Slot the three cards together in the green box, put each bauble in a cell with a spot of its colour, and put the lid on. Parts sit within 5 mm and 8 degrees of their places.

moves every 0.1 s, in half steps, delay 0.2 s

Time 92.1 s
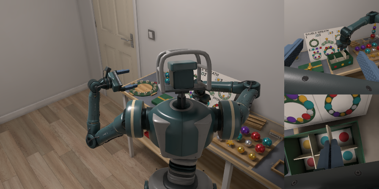C532 R589745595530592527567500426002e637684542 L478665561590507543539531413110e423732514

R500532500500500502500
R500536500
R502544500
R500550500e494516503
R500544500
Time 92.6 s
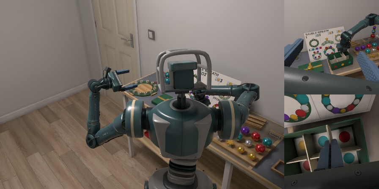C532 R590754594529592527567500426002e637689543 L478665561590507543539531413110e423732514

R498534500
R498526500
R500518500
R500510500
hold
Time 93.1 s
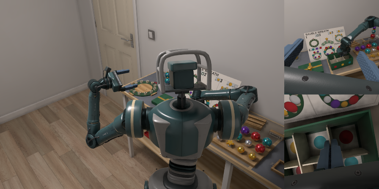C532 R589763595529592527567501426002e636692543 L478665561590507543539531413110e423732514

hold
hold
R500504498498500500524
hold
R500502500500500500500
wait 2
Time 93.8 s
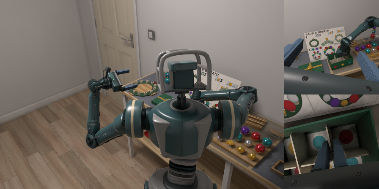C532 R589764594529592526567500426019e635692543 L478665561590507543539531413110e423732514

hold
R502484500
R502456500
R500426502
R501404506502500498500
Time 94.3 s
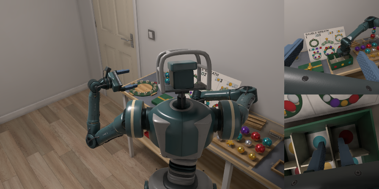C532 R590761594529592526567500426026e636690543 L478665561590507543539531413110e423732514

R512396517504500496500
R524400538507500491500
R539418562512500485500e490454505
R549442583518498480500
R556462595522498478500
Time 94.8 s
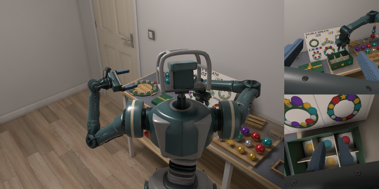C532 R593737600533589530567500426026e637679543 L479665561590507543539531413110e423732514

R558474596522498478500
R553482585520498480500
R541488566516498484500
R524494542511500489500
R510498517
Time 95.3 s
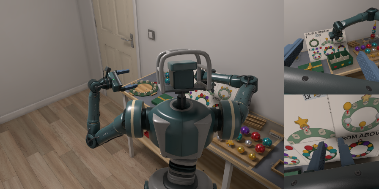C532 R608728623548575545568500427026e633676545 L478665561590507543539531413110e423732514

hold
hold
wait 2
B501501499
R500500500 B501503499
B502505498
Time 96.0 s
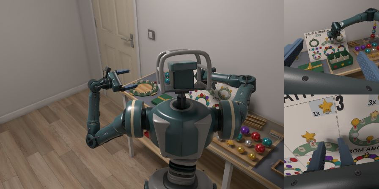C532 R610727626551572547568500427026e632677546 L478665561590507543539531413110e423732514

B503506497
B503508496
B504509495
B504511494
B505512494
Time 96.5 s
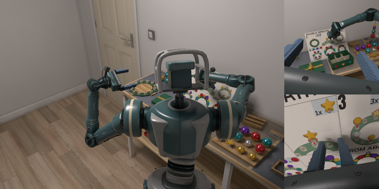C532 R609727627551572547567500426026e630677546 L477665564591507542538531413110e420732517

B506514493
B507515492
B507517491
B507518491
B508520490
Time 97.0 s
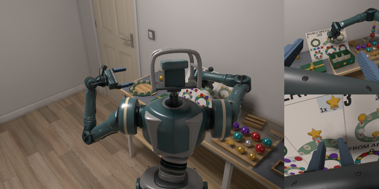C532 R606727629553572545565500424026e624677548 L472665569592507539535531412110e414732524

B509521490
B510523489
B510524488
B510525487
B511526487
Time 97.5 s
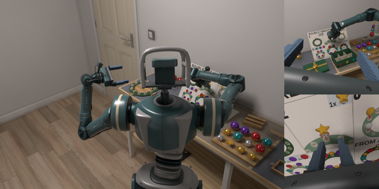C532 R601727632554572543562500422026e616677550 L465665577593507536532531411110e405732535

B512527486
B512529485
B513530485
B513531484
B514532484
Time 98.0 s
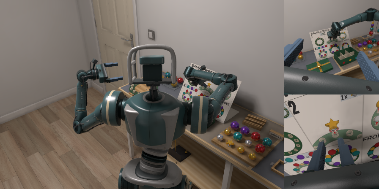C532 R596727636556572540558500419026e606677554 L457665588595507531527531409110e395732549

B514533483
B515534483
B515535482
B515535482
B515536482
